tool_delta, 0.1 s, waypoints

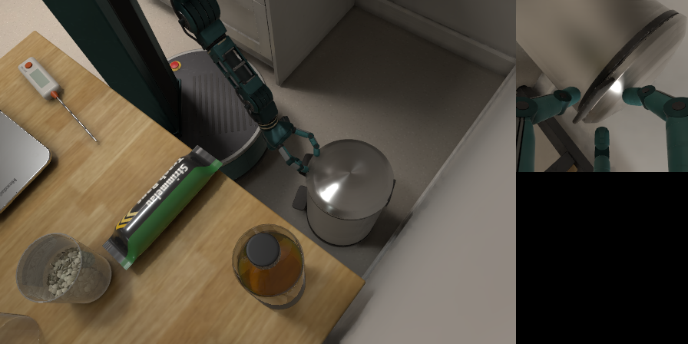R 19 1043 488, 68 48 -55, 46 -87 -18, 55, tips 0 -37 153, 30 18 152, -31 18 152. Camera 1412, -11 91 40, 99 12 0

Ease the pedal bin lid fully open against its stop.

R496526486501500500501i501500501m500500501
